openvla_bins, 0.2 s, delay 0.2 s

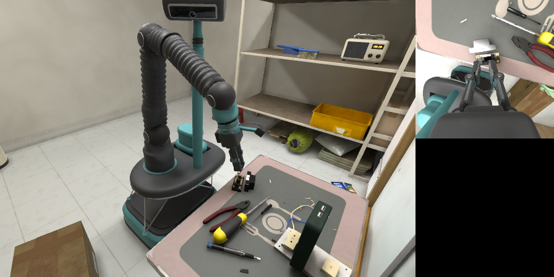R 101 84 658, 27 86 42, -39 50 -77, 18. Camera 477, 3 -87 -49

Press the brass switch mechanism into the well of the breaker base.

128 134 131 124 126 126 0
